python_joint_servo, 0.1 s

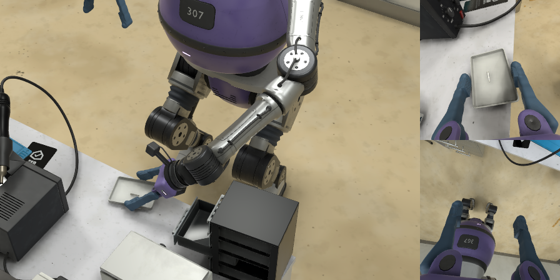R joints 118 15 -94 81 -63 97 -114, 478 -46 323, 0 0 -100, 0 -100 0, 100. L joints 73 27 -89 44 137 -52 100, 689 165 20, 25 -74 -62, -95 -32 0, 79. Torso joints 152. Camera 1505 889 1312, -58 -37 -72, -53 85 -1
right.servo_j([2.065, 0.270, -1.646, 1.415, -1.108, 1.702, -1.983])
right.gripper.move(0.100)
left.servo_j([1.268, 0.477, -1.550, 0.770, 2.397, -0.914, 1.745])
left.gripper.move(0.079)
torso.move(0.152)

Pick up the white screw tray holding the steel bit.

left.gripper.move(0.075)
